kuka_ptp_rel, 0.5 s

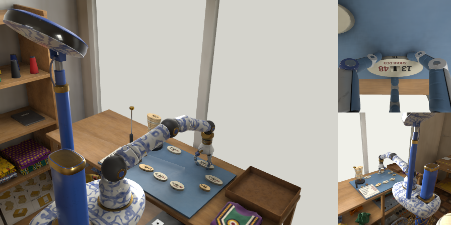R joints 6 69 0 45 0 65 -66, 697 -67 878, 1 0 -100, 50 87 0, 61, tips 0 -38 147, 33 18 147, -34 20 147. Torso joints 580. Base. Camera -688 -888 1960, 71 57 -43, 64 -77 4

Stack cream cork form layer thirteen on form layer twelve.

PTP_REL {A1 -0.39, A2 -4.90, A3 0.11, A4 1.97, A5 -0.13, A6 2.91, A7 0.46}
GRIP(45.2)
SET_thumb({thumb_x 0.0, thumb_y 1.4, thumb_z -0.3})
SET_index({index_x -1.6, index_y 0.3, index_z -0.8})
SET_middle({middle_x 2.2, middle_y -1.8, middle_z -0.7})
